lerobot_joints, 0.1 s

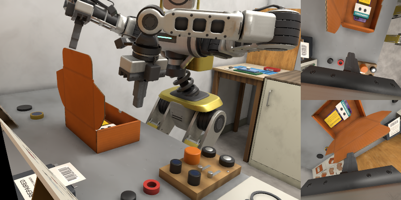R joints 111 18 -84 90 -87 99 -84, 473 -36 302, 31 -2 -95, 40 91 11, 0. L joints 109 56 -102 105 -72 84 -47, 430 221 182, -1 -17 -98, -100 8 0, 0. Torso joints 331. Base. Camera 850 695 391, -67 -68 -30, -73 69 5
{"right_j1.pos": 111.2, "right_j2.pos": 18.4, "right_j3.pos": -83.6, "right_j4.pos": 90.1, "right_j5.pos": -87.4, "right_j6.pos": 98.6, "right_j7.pos": -83.6, "right_grip.pos": 0, "left_j1.pos": 108.8, "left_j2.pos": 55.8, "left_j3.pos": -102.1, "left_j4.pos": 104.6, "left_j5.pos": -71.7, "left_j6.pos": 84.0, "left_j7.pos": -47.3, "left_grip.pos": 0, "t1.pos": 330.8, "forward.pos": 0.0, "left.pos": 0.0, "turn_left.pos": 0.0}

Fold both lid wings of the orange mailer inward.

{"right_j1.pos": 110.5, "right_j2.pos": 18.8, "right_j3.pos": -83.9, "right_j4.pos": 91.7, "right_j5.pos": -87.8, "right_j6.pos": 98.0, "right_j7.pos": -82.4, "right_grip.pos": 0, "left_j1.pos": 108.8, "left_j2.pos": 55.7, "left_j3.pos": -102.1, "left_j4.pos": 104.4, "left_j5.pos": -71.7, "left_j6.pos": 84.0, "left_j7.pos": -47.3, "left_grip.pos": 0, "t1.pos": 330.8, "forward.pos": 0.0, "left.pos": 0.0, "turn_left.pos": 0.0}
